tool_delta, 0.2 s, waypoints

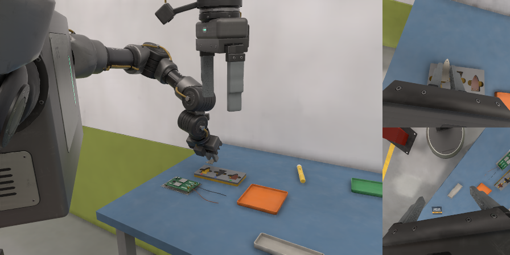R 45 99 502, 0 100 0, -27 0 96, 110. L 64 428 1027, 32 79 52, 83 3 -56, 19. Base. Camera 488, -1 29 96, 100 3 0

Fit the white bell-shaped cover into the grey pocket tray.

R500500500 L481491497502500494497 B500500500
